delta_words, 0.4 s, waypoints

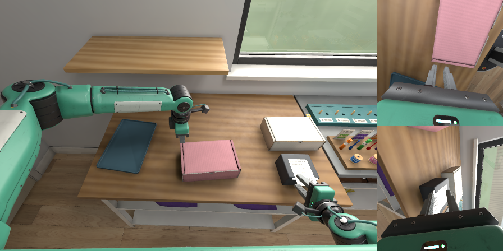R 396 615 267, 1 51 86, 0 -86 51, 30. L -28 587 446, 0 100 0, 8 0 -100, 18. Base. Head -1 49. Camera 735, 0 75 66, 100 0 0

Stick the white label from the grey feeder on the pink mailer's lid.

R right 46 down 6 near 37 tipaway 5 cw 1 L right 0 tipaway 0
